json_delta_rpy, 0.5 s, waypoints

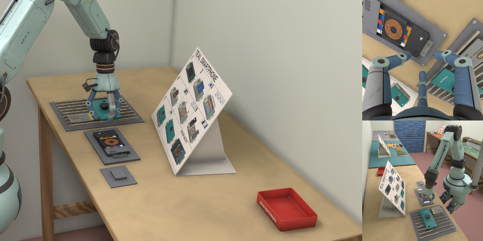R 386 218 63, 0 -16 -99, 1 99 -16, 55, tips 0 -35 146, 31 18 146, -31 17 146. Base. Camera -189 -1517 907, 40 82 -42, 91 -41 7

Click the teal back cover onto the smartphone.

{"arm": {"position": {"x": 29.4, "y": 109.5, "z": 3.1}, "rotation": {"roll": 6.2, "pitch": -0.2, "yaw": 0.3}, "grip": 0.28, "thumb": {"thumb_x": 0.0, "thumb_y": 5.1, "thumb_z": -0.9}, "index": {"index_x": -5.4, "index_y": -2.9, "index_z": -1.4}, "middle": {"middle_x": 6.0, "middle_y": -3.4, "middle_z": -1.4}}}
